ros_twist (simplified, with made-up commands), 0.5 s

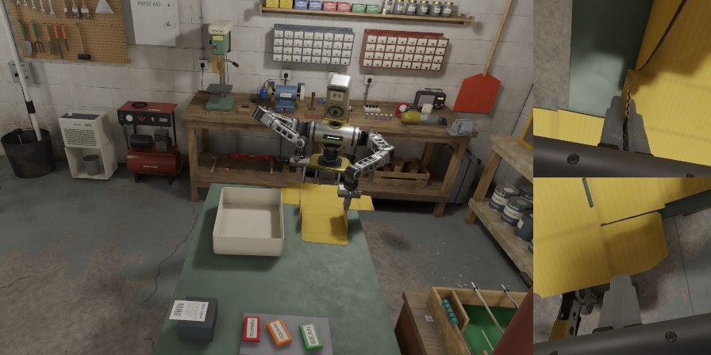R 349 -159 901, 16 3 -99, 13 -99 0, 0. L 574 125 898, 0 0 -100, 15 -99 -1, 2. Base. Camera 2134 28 1926, -85 -18 -50, -23 97 5

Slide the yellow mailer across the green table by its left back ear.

right_twist: {linear: {x: -0.031, y: -0.020, z: -0.009}, angular: {x: 0.00, y: 0.02, z: -0.02}}
right_gripper: {position: 0.000}
left_twist: {linear: {x: 0.037, y: -0.090, z: 0.000}, angular: {x: 0.00, y: 0.00, z: -0.05}}
left_gripper: {position: 0.000}
cmd_vel: {linear: {x: 0.000, y: 0.000}, angular: {z: 0.000}}
